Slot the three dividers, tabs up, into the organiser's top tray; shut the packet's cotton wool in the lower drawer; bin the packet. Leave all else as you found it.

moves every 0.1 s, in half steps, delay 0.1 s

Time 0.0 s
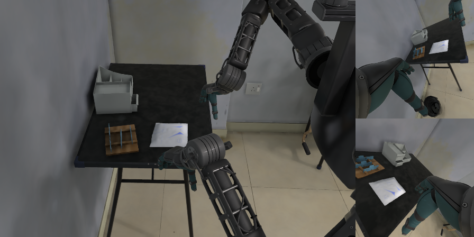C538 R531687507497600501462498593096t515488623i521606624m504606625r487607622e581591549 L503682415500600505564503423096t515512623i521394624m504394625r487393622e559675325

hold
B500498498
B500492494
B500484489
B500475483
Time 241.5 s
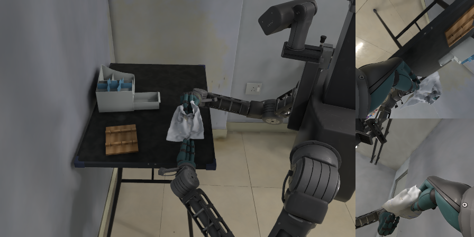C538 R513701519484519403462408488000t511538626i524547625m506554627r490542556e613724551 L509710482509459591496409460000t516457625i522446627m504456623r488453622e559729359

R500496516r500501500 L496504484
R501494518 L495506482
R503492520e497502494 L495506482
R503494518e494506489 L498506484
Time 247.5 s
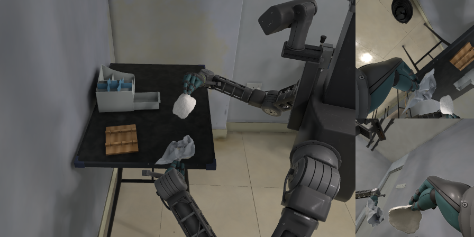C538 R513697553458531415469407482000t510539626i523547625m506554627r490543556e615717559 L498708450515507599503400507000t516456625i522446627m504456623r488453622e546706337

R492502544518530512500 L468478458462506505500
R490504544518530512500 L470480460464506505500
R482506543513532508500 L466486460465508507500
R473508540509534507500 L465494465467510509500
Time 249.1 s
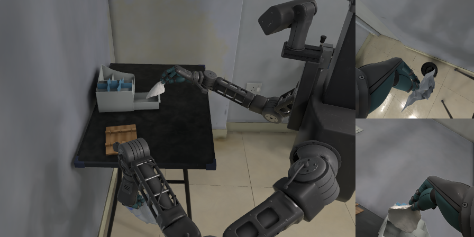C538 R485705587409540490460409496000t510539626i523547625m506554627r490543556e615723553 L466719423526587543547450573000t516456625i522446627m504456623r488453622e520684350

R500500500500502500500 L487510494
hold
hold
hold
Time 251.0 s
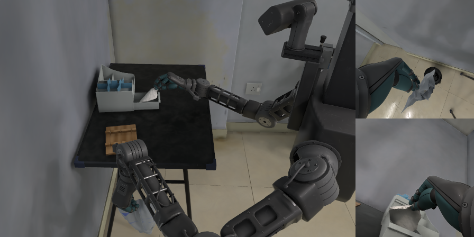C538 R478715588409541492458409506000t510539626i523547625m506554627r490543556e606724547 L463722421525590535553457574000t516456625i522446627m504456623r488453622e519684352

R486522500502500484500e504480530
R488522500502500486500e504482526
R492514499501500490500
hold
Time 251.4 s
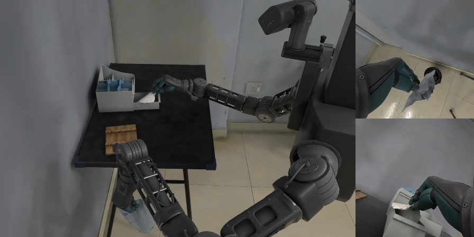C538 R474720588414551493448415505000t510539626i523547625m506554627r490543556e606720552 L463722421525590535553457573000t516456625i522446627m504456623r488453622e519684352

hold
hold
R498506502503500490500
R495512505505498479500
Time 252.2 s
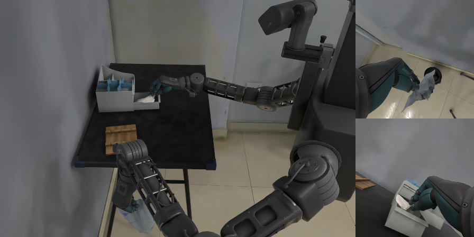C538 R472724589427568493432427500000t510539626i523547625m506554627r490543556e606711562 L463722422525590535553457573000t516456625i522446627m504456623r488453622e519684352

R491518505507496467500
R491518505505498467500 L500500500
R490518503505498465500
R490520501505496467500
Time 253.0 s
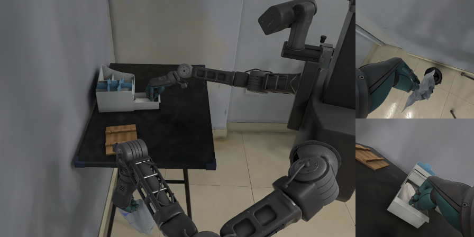C538 R469733591464593497407464492000t510540626i523547625m506555627r490543556e594694568 L463722421525591534553458574000t516456625i522446627m504456623r488453622e519684352

hold
hold
R498502500501500496500t506518494i499497498m499491495r500500501
R496502501503500490500t506507497i500505500m500498496r500498504
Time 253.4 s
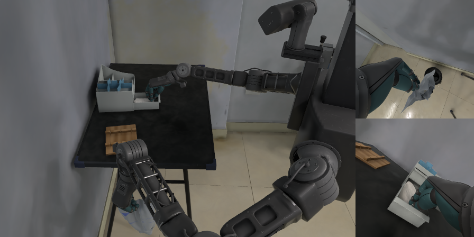C538 R469733591466594497406466492000t510540626i523547625m506555627r490543556e593693568 L463722421525591534553458574000t516456625i522446627m504456623r488453622e519684352

R494500499502500484500t505495499i500507500m500506498r500497507
R494498501501500482500t505490499i501514501m500508499r500499505
R494498499502500484500t503489499i500513499m500508499r500499506
R496496501502500486500t502490499m500504500
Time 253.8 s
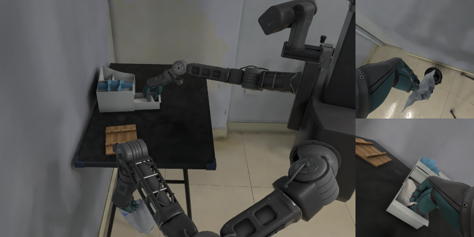C538 R468733591478597498403478492010t515535624i524559626m506561625r490541562e587690566 L463722421525591534553458574000t516456625i522446627m504456623r488453622e519684352

R498496500501500490500t501493500i500503500
R500492500501500494500
R502484502i500498500
R504476499t500499500
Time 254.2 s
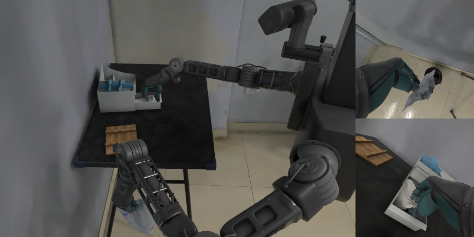C538 R468732590484599499402484491022t516527624i524565626m506564625r490540566e583687565 L463722421525591534553458574000t516456625i522446627m504456623r488453622e519684352

R506466501t499503500i500499500
R505454503499500504500
R501436506499500508500e513478520
R497424508499500508500
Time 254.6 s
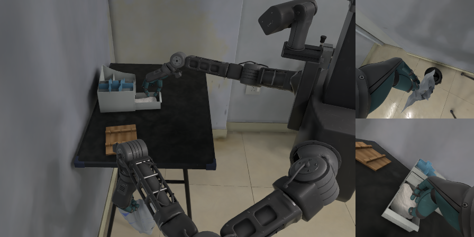C538 R469726591483599499402483491020t515529624i524563625m506564625r490540566e585685567 L463722421525591534553458574000t516456625i522446627m504456623r488453622e519684352

R487414510499500510500
R477414511498500512500
R465420511498500514500
R459430510498500514500
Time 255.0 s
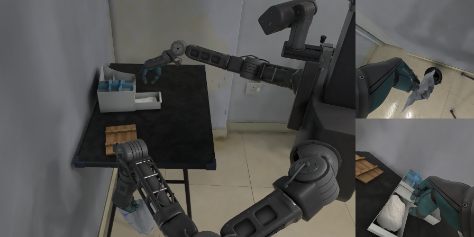C538 R466707593474597498404474492019t515530624i524563625m506564625r490540566e585679569 L463722421525591534553458574000t516456625i522446627m504456623r488453622e519684352

R460452506500500512500
R468472505
R482490503
R494496501500500502500
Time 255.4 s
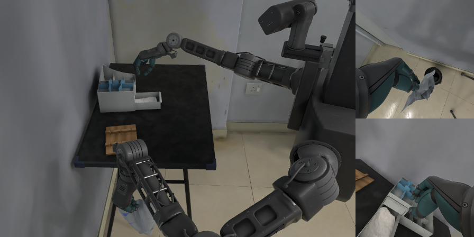C538 R458698594468595497406468492019t515530624i524563625m506564625r490540566e577673565 L463722421525591534553458574000t516456625i522446627m504456623r488453622e519684352

hold
hold
hold
R484504500504510501500t500503500i500495500m500495500
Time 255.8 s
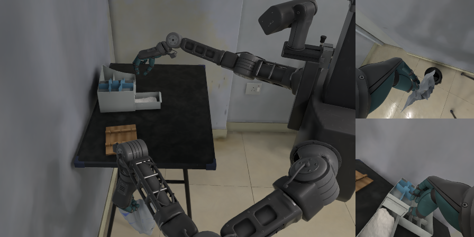C538 R458698594467594497406467492019t515530624i524563625m506564625r490540566e577672564 L463722421525591534553458574000t516456625i522446627m504456623r488453622e519684352

R470506500510518503500
R457506498517526506500t500503500i500495500m500495500
R451508499519530507500t500503500m500497500
R449510497519530507500t500503500m500498500
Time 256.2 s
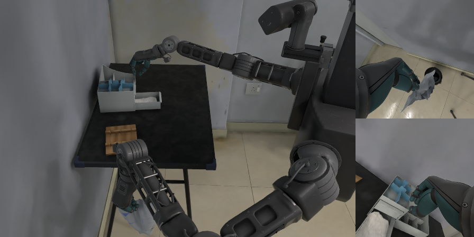C538 R453699595466594507406466500011t515532624i524559626m506559625r490540566e575672562 L463722421525591534553458574000t516456625i522446627m504456623r488453622e519684352

R455514498515526506500t500503500
R470524500511516505500i499498499m500498499
R484534500t501509497i499494498m500495498r500500498
R490534501502502500500t500502499i500498499m500499499r500500501
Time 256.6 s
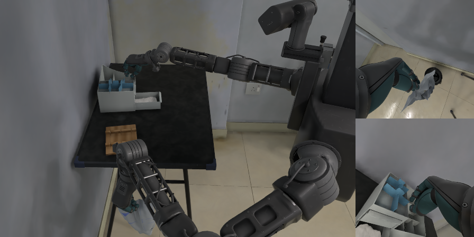C538 R443703595465591524409461513005t515536624i524556625m506556625r490540566e568672555 L463722421525591534553458574000t516456625i522446627m504456623r488453622e519684352

R490524499t500507498i499497499m500497499r500500499
R488512500t501511496i499495498m500495498r500500497
R488504500t501512495i499494498r500500497
R488498500t499492503i501504502m500504502r500500502
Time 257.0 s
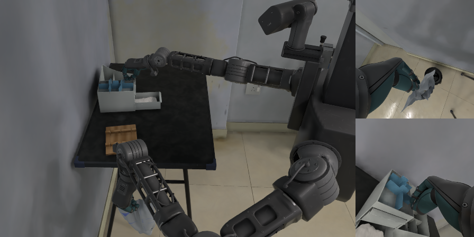C538 R441708595465591524409462513000t516544621i523553624m506552623r490540563e564671550 L463722421525591534553458574000t516456625i522446627m504456623r488453622e519684352

R490498499t499493503e467462452
Re481476468
R500502498t500498501 Le500496500
Re500494498
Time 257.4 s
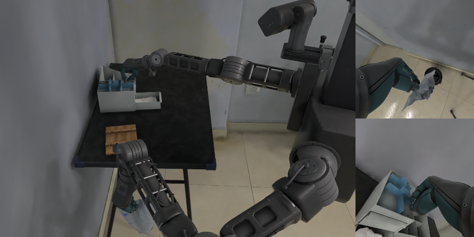C538 R439708595465591524409462513004t515537624i524556626m506556625r490540566e559665542 L463722421525591534553458574000t516456625i523445627m504456623r488453622e519684352

hold
hold
hold
hold
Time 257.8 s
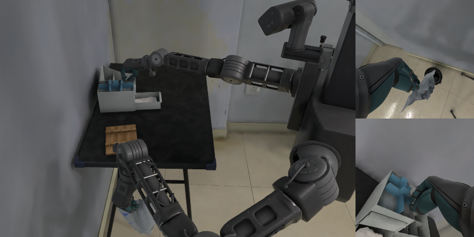C538 R440708595466591524409462513005t515537625i524557626m506556625r490540566e558664542 L463722421525591534553458574000t516456625i522446627m504456623r488453622e519684352

hold
R498498502
R503492504500500502500e518532530 Le502500498
R510488503
R518482497500500500500
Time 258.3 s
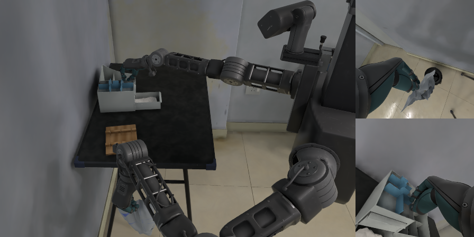C538 R440707595465591524409462513005t515537625i524557626m506556625r490540566e560668544 L463722421525591534553458574000t516456625i523445627m504456623r488453622e519685352

R525478492498498498500
R534460485496494501500
R555474472492486501500
R575500459488478500500
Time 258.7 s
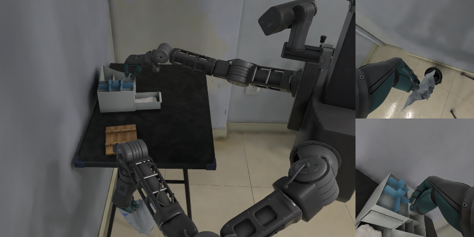C538 R445701594465591523409461512005t515537625i524557626m506556625r490540566e569676555 L463722421525591534553458574000t516456625i523445627m504456623r488453622e519684352

R584526452486474500500
R576542455486474500500
R546566469490482501500
R516588484
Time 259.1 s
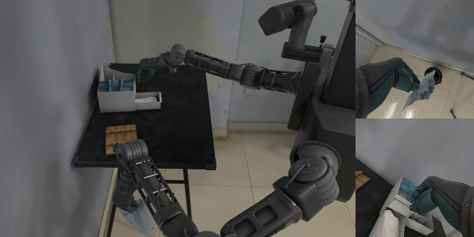C538 R460704585462592510408461501005t515537625i524557626m506556625r490540566e587689567 L463722421525591534553458574000t516456625i523445627m504456623r488453622e519684352

R499596492
R495586497
R498566500
R500546500
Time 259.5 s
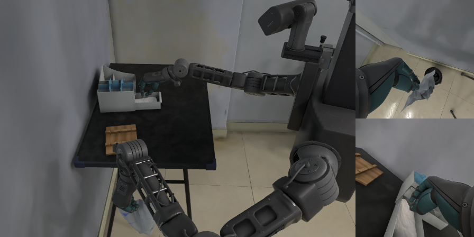C538 R462722583461592507408461498005t515537625i524557626m506556625r490540566e591696565 L463722421525591534553458574000t516456625i522446627m504456623r488453622e519684352

R500538500
R498532498e500504498
R500522500 Lt506456472
hold
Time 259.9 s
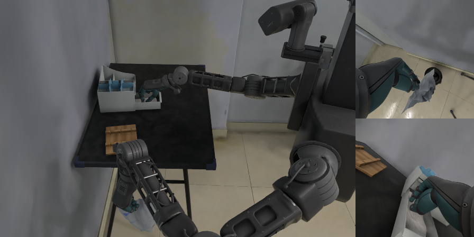C538 R462731583461592507408461498005t515537625i524557626m506556625r490540566e591699564 L463722421525591534553458574000t516456625i523445627m504456623r488453622e519684352

hold
hold
hold
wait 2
R504474501
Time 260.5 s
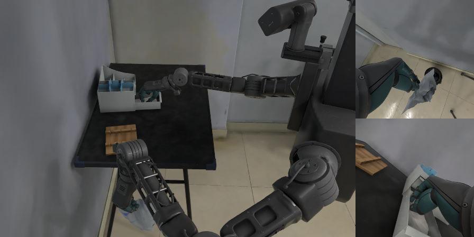C538 R462732583461592507408461498005t515537625i524557626m506556625r490540566e591699564 L463722421525591534553458574000t516456625i523445627m504456623r488453622e519684352

R510448503
R525438508501498504500
R542448512497496510500
R567474517497492523500
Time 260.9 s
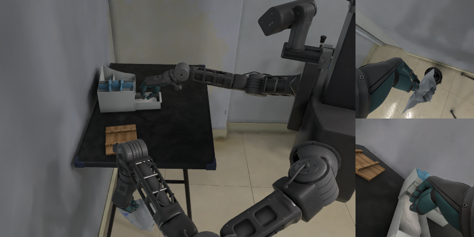C538 R464723583460591507408460498005t515537625i524557626m506556625r490540566e594697567 L463722421525591534553458574000t516456625i523445627m504456623r488453622e519684352

R586498520496488531500
R596512523495486535500
R590512523495486535500
R568526521496490529500
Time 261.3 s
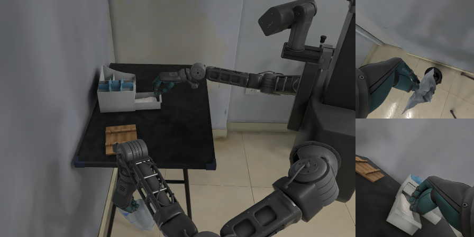C538 R480720587442582502418443492005t515537625i524557626m506556625r490540566e615701573 L463722421525591534553458574000t516456625i523445627m504456623r488453622e519684352

R542542512497494521500
R517552504497496510500
R502550500
R498530500
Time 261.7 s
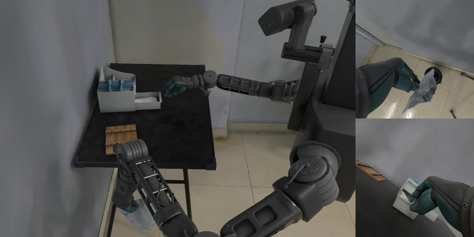C538 R490727590430572497429431489005t515537625i524557626m506556625r490540566e625710568 L463722421525591534553458574000t516455625i523445627m504456623r488453622e519684352

hold
R500500502
hold
R496500499
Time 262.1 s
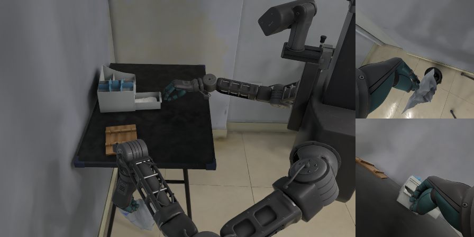C538 R490731590430572497429431489005t515537625i524557626m506556625r490540566e624713566 L463722421525591534553458574000t516455625i523445627m504456623r488453622e519684352

R486498498
R471498498
R459500496
R453500495
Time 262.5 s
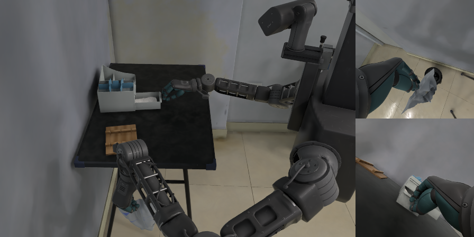C538 R487731590430572497429431489005t515537625i524557626m506556625r490540566e621713566 L463722421525591534553458574000t516455625i523445627m504456623r488453622e519684352

R447500496
R443498496m500502501
R441498494
R443498494
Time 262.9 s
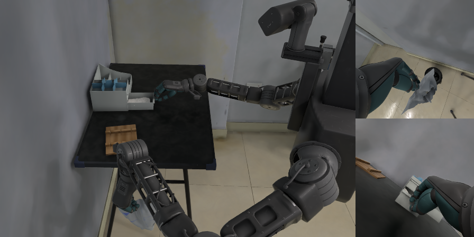C538 R477731589431572497429431490004t515537625i524556626m506555625r490540566e609712563 L463722421525591534553458574000t516455625i523445627m504456623r488453622e519684352

R443498494502500500500
R443496494m501504502
R445496496m501505502
R451496495
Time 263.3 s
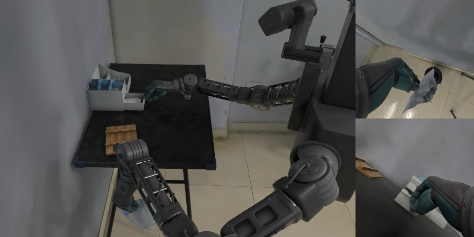C538 R465731588431572497429431489003t515537625i524556626m506554624r490540566e596710559 L463722421525591534553458574000t516455625i523445627m504456623r488453622e519684352

R461496498m501506502
R471496498
R478500499m500506502
R480502499
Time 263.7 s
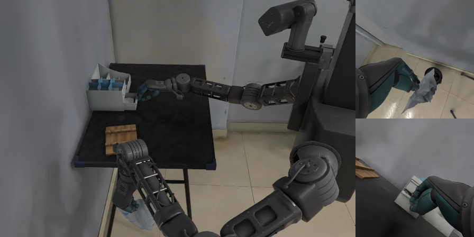C538 R457730587431572497429431489004t515537625i524557626m507556625r490540566e586706555 L463722421525591534553458574000t516455625i523445627m504456623r488453622e519684352

R486502500
hold
R498500500
Rm500503502
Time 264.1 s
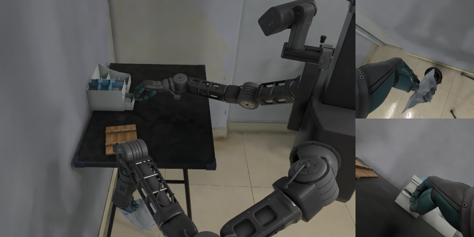C538 R454731587431572497429431489005t515537625i524557626m506558625r490540566e583704553 L463722421525591534553458574000t516455625i523445627m504456623r488453622e519684352

R498500498500502502500
R490500499503506504500
R484500498505510505500m500502501
R477500497505514507500
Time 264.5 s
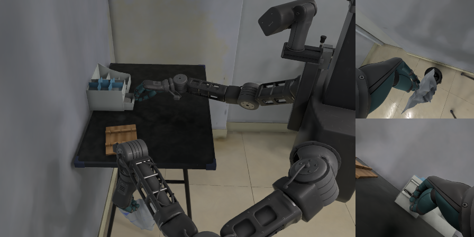C538 R454731587430571499429430490005t515537625i524557626m506558626r490540566e583704553 L463722421525591534553458574000t516455625i523445627m504456623r488453622e519684352

R477500497505516507500
R479500497505514507500
R482498499505512505500i500501500
R486500500503508504500
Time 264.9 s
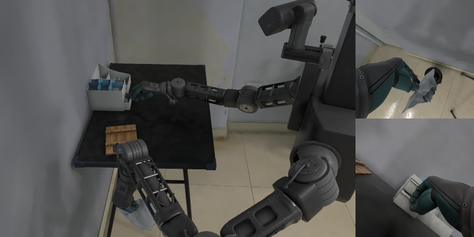C538 R449731587427568508432427495005t515537625i524555625m506558626r490540566e581706549 L463722421525591534553458574000t516455625i523445627m504456623r488453622e519684352

Ri500502500
R498498500m501501501
hold
Ri500502501
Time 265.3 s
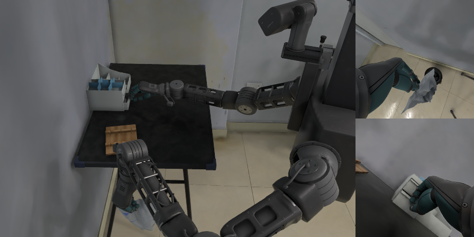C538 R448731587426566512433426496005t515537625i523556625m506558626r490540566e580706547 L463722421525591534553458574000t516455625i523445627m504456623r488453622e519684352

Rm500500499
R498500500i501502501
R492500501500502502500i501503500m499499499
R486500500502504502500
R480498499505506503500i501504501
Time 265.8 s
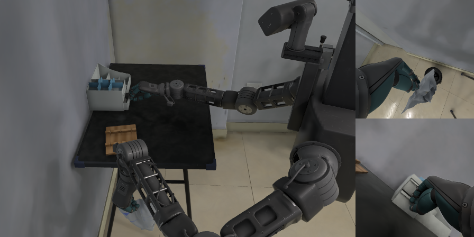C538 R448730587426566512433426496005t515537625i523555625m507558625r490540566e579706547 L463722421525591534553458574000t516455625i523445627m504456623r488453622e519684352

R480498499m500499500
R480498499503504504500i501505502
R482498501503504504500
R488502498502504502500
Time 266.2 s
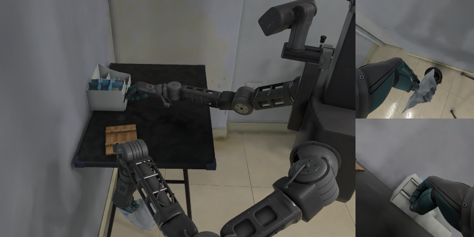C538 R444730587425564516435424497004t515537625i524556625m506557625r490540566e574703543 L463722421525591534553458574000t516455625i523445627m504456623r488453622e519684352

hold
Ri501506502
Ri501507503
hold
R498502500
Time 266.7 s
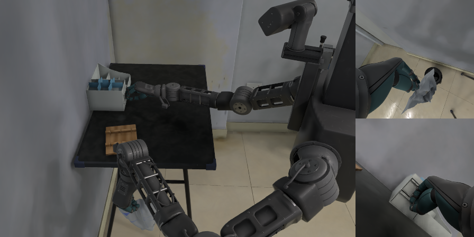C538 R443730587425563518435424497004t515537625i523554624m506557625r490540566e573702542 L463722421525591534553458574000t516455625i523445627m504456623r488453622e519684352

Ri502509502
Ri502509502
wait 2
Ri502509503
Ri502510503
